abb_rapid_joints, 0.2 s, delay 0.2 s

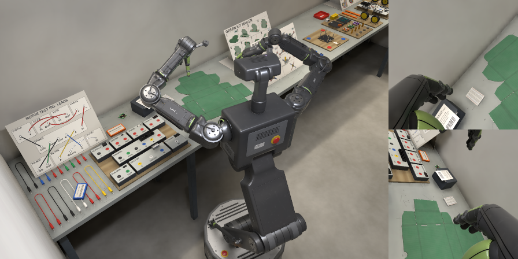R joints 102 63 -64 114 110 -77 3, 401 -179 1175, 5 9 -100, 57 82 10, 96, tips 15 -12 123, 21 106 124, 4 106 125, -13 107 122, -28 104 102. L joints 115 37 -76 98 81 -97 59, 499 144 1213, 0 0 -100, -100 0 0, 96, tips 15 12 123, 21 -106 124, 4 -106 125, -13 -107 122, -28 -104 102. Torso joints 407. Base. Camera -890 696 2212, 66 -28 -69, -42 -91 -3
T_ROB_R: MoveAbsJ [102.2,63.1,-64.4,114.5,110.3,-77.3,3.3], vmax, fine, tool0;
T_ROB_R: g_MoveTo 96.0;
T_ROB_R: Set_thumb [15.0,-12.1,123.1];
T_ROB_R: Set_index [21.1,105.7,124.2];
T_ROB_R: Set_middle [4.0,106.3,125.3];
T_ROB_R: Set_ring [-12.5,106.7,121.6];
T_ROB_R: Set_little [-28.1,104.4,102.2];
T_ROB_L: MoveAbsJ [115.0,37.5,-76.3,97.7,81.4,-97.5,58.6], vmax, fine, tool0;
T_ROB_L: g_MoveTo 96.0;
T_ROB_L: Set_thumb [15.1,12.0,123.1];
T_ROB_L: Set_index [21.1,-105.6,124.2];
T_ROB_L: Set_middle [4.0,-106.2,125.3];
T_ROB_L: Set_ring [-12.5,-106.9,121.5];
T_ROB_L: Set_little [-28.1,-104.4,102.2];
Set_torso [407.0];
Set_base [0.0,0.0,0.0];

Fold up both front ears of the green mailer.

T_ROB_R: MoveAbsJ [102.2,63.3,-64.3,114.6,110.4,-77.3,3.3], vmax, fine, tool0;
T_ROB_R: Set_thumb [14.9,-12.0,123.1];
T_ROB_R: Set_ring [-12.6,106.7,121.6];
T_ROB_L: MoveAbsJ [115.1,37.5,-76.3,98.0,81.4,-97.6,58.8], vmax, fine, tool0;
Set_base [15.0,8.9,-1.1];
